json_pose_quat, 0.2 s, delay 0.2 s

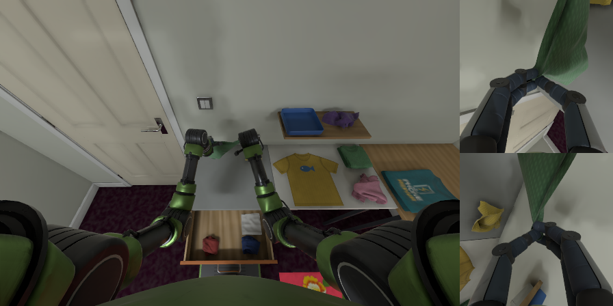R 661 -77 1078, 77 18 -62, 44 55 71, 0, tips 0 -1 143, 12 3 146, -12 4 146. L 660 108 1063, 76 -8 -64, -64 -22 -74, 0, tips 0 7 143, 12 -5 146, -12 -5 147. Base. Head 0 55. Camera 107 0 1757, 57 0 -82, 0 -100 0
{"right": {"position": [0.661, -0.077, 1.078], "rotation": [0.342, 0.387, 0.811, 0.275], "gripper": 0.000, "thumb": [0.000, -0.001, 0.143], "index": [0.012, 0.003, 0.146], "middle": [-0.012, 0.004, 0.146]}, "left": {"position": [0.660, 0.108, 1.063], "rotation": [0.236, -0.696, 0.580, -0.350], "gripper": 0.000, "thumb": [0.000, 0.007, 0.143], "index": [0.012, -0.005, 0.146], "middle": [-0.012, -0.005, 0.147]}, "base": [0.000, 0.000, 0.000], "head": [-0.001, 0.959]}

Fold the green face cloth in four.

{"right": {"position": [0.645, -0.065, 1.101], "rotation": [0.343, 0.387, 0.812, 0.273], "thumb": [0.000, 0.025, 0.125], "index": [0.012, -0.019, 0.133], "middle": [-0.012, -0.018, 0.133]}, "left": {"position": [0.643, 0.095, 1.087], "rotation": [0.237, -0.699, 0.578, -0.349], "thumb": [0.000, -0.020, 0.126], "index": [0.012, 0.018, 0.133], "middle": [-0.012, 0.019, 0.132]}}
